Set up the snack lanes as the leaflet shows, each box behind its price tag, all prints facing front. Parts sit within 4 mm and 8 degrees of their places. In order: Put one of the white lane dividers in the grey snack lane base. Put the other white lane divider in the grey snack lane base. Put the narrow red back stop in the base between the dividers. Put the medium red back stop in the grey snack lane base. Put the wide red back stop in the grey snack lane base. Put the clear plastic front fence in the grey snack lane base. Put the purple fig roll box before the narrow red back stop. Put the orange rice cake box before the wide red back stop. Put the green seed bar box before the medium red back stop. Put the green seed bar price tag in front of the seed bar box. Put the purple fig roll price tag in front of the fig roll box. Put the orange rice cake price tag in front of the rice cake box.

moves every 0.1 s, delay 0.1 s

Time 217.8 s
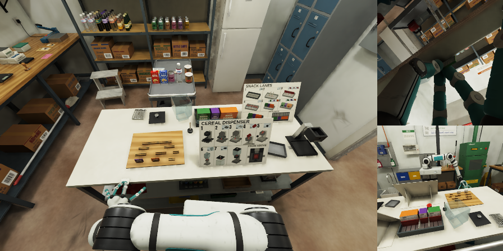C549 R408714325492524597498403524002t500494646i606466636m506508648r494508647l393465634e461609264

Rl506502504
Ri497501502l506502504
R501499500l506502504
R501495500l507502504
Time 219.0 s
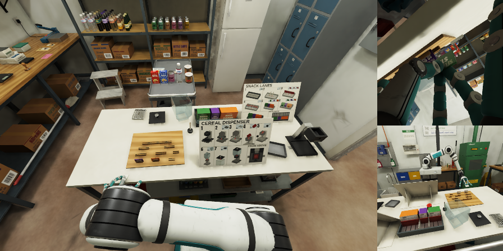C549 R410699329492548588496412547001t500494645i597469642m506508648r494508647l411471645e470582269

R513485514482500499500
R515487515482500499500
R517489515482499499500
R519491516482499499500
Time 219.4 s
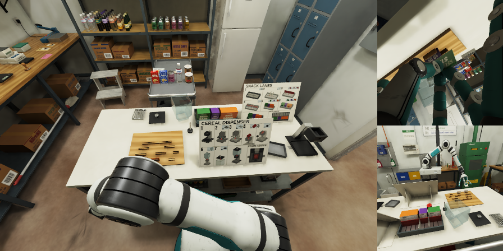C549 R415694334492567574495426567001t500494645i597469642m506508648r494508647l411471645e477570275

R521491516482500499500m489487489r511488490
R523492516482500499500
R525493517482500499500
R527494517482499499500
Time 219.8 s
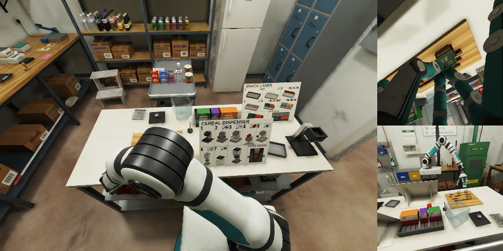C549 R424692340493585553493447584001t500495645i597469642m506508648r494508647l411471645e488560283

R528494517482499499500
R530495518483500499500
R532496518483499499500
R536497518483499499500
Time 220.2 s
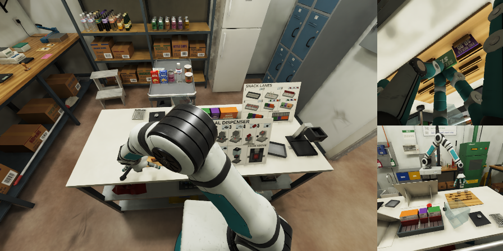C549 R437690348494595529492470595001t500495645i597469642m506508648r494508647l411471645e498555292

R540498519482499499500
R543499520482499499500
R545501521483499499500
R544504520487499499500
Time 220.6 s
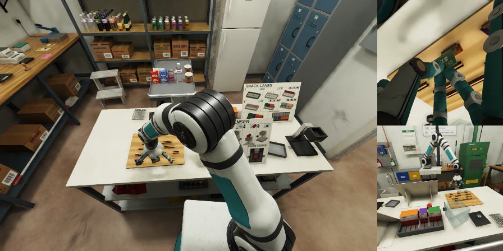C549 R457690357495600500490500600001t500495645i597469642m506508648r494508647l411471645e509555305

R541506518491499500500
R533508514m488487489r512488489
R524510511499500499500
R514510508500500499500
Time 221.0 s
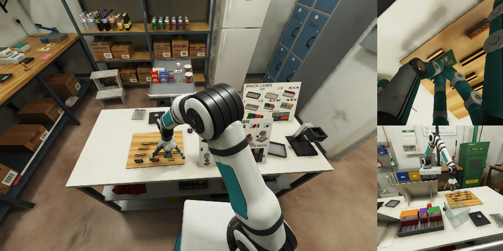C549 R470693363495599491489508599001t500495645i597469642m506508648r494508647l411471645e513556311

R507508505
R503504502
hold
R501499499
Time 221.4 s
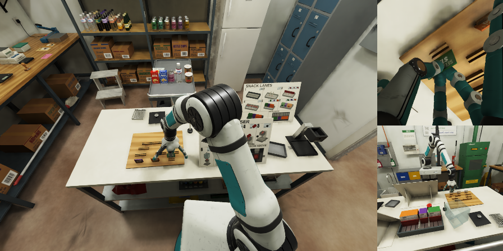C549 R473696366496600491490508599001t500495645i597469642m506508648r494508647l411471645e514559314

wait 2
Rm487488490
hold
R500498498
hold
